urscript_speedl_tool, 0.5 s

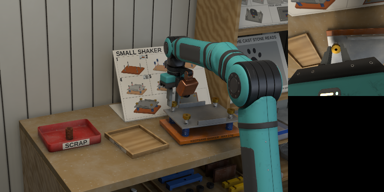R 139 652 1621, 0 100 0, 85 0 52, 27. Camera 762, 1 36 93, 100 -3 0

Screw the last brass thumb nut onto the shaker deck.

speedl(in_tool([0.001, -0.001, 0.000, -0.01, 0.00, -0.98]), a=5)
rq_move(167)
